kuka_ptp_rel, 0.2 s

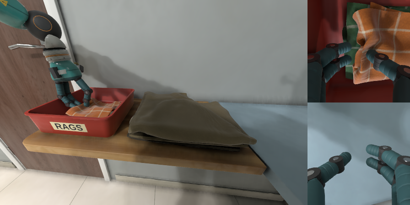R joints 138 78 -120 95 116 -75 33, 518 -314 159, -1 -1 -100, 100 1 -1, 23, tips 0 -21 145, 12 19 147, -12 19 147. L joints 111 117 -119 120 -82 54 -46, 343 451 5, 6 -13 -99, 43 -89 14, 22, tips 0 21 145, 12 -19 146, -12 -19 146. Torso joints 424. Base. Head 30 25. Camera 181 46 169, 78 45 -42, 50 -87 0

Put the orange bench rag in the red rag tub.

R: PTP_REL {A1 0.03, A2 0.03, A3 0.00, A4 0.06, A5 -0.02, A6 0.00, A7 0.04}
R: GRIP(22.5)
L: PTP_REL {A1 -0.65, A2 -2.13, A3 1.63, A4 1.51, A5 -6.45, A6 5.11, A7 6.93}
L: GRIP(22.9)
